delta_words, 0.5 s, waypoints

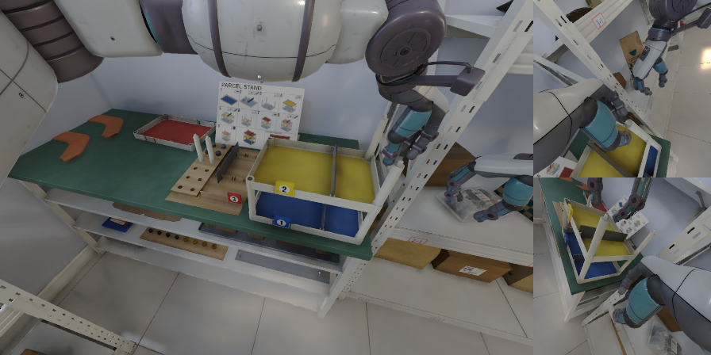R 461 363 307, 0 100 0, -42 0 91, 34, tips 22 30 154, 29 85 155, 6 85 154. L 279 253 356, 2 100 1, -87 2 -49, 36, tips 21 -31 153, 34 -87 154, 8 -86 154. Base. Head -1 42. Camera 593, 0 67 74, 100 0 0

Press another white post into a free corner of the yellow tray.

R left 1 close 1t500500500i500500500 L left 148 down 31 away 109 tipaway 0 open 5t500503500i500498500m500498500 B500500500 E501500
